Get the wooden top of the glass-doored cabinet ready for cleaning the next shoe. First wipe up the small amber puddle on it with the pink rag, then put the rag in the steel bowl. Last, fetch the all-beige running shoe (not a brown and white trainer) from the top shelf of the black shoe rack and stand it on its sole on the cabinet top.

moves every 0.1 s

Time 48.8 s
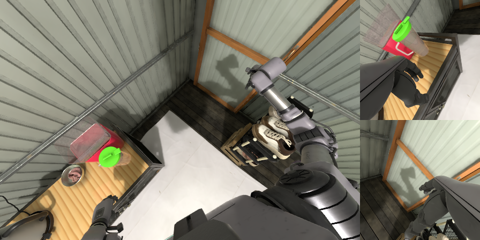C569 R607647370500600500539500592096t515488623i526605624m505606625r484606622l460602603e627611270 L419684200498597477540480410042t515482624i523425625m505425625r487425622l466425609e444610112 E474569

R499500500
hold
hold
hold
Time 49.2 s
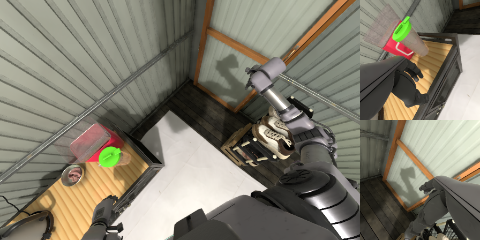C569 R606647370500600500539500592096t515488623i526605624m505606625r484606622l460602603e627612270 L419684200498597477540480410042t515482624i523425625m505425625r487425622l466425609e444610112 E474569

B498498495
B492494482
B486488465
B480482450
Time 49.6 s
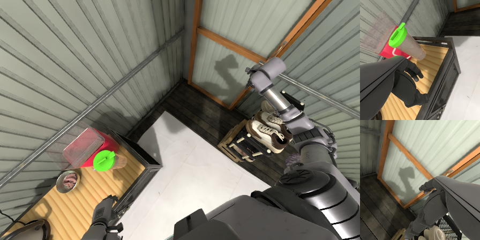C569 R606647370500600500539500592096t515488623i526605624m505606625r484606622l460602603e624612273 L419684200498597477540480410042t515482624i523425625m505425625r487425622l466425609e444610111 E474569

B476479440
B473477435
B473477433
R500501499 B474478435
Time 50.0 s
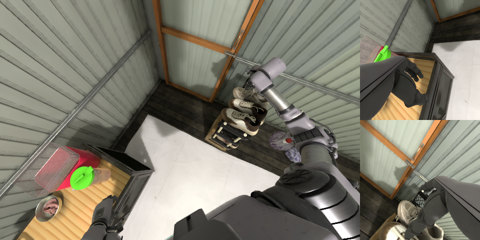C569 R607647370500600500539500592096t515488623i526605624m505606625r484606622l460602603e624611274 L419684200498597477540480410042t515482624i523425625m505425625r487425622l466425609e444610111 E474569

B477481443
B481484454
B487489468
B494494484
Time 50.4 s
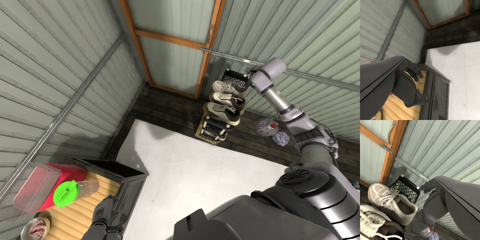C569 R607647370500600500539500592096t515488623i526605624m505606625r484606622l460602603e626611271 L419684200498597477540480410042t515482624i523425625m505425625r487425622l466425609e444610112 E474569

hold
hold
L499500500
hold
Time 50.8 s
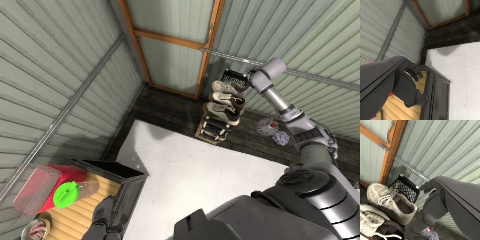C569 R606647370500600500539500592096t515488623i526605624m505606625r484606622l460602603e627612270 L419684200498597477540480410042t515482624i523425625m505425625r487425622l466425609e444610112 E474569

hold
hold
R498506506t500501500i500499500m500499500r500499500
R496514513t500502501r500498500l500499501
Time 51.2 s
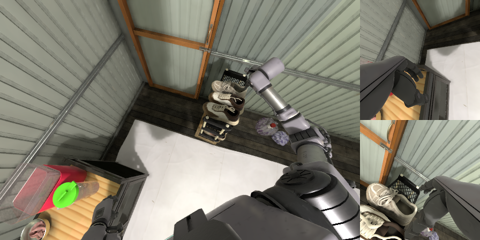C569 R606649371500600500539500592096t515489623i526604625m505606625r484606622l460602603e625614271 L419684200498597477540480410042t515482624i523425625m505425625r487425622l466425609e444610112 E474569

R493523520t500509502i500496501m500497500
R492529526t500501500i500499500m500499500
R491534528501501500500t500499500m500499500
R491535526i500501500
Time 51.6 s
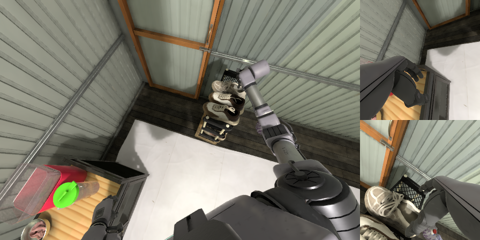C569 R603662382499600500540501592096t515491624i526603625m505604625r484604622l461601604e606626278 L419684200497597477540480410042t515482624i523425625m505425625r487425622l466425609e444610112 E474569

R494535517i500501500
R497535509500500499500
R499533503
R500532501
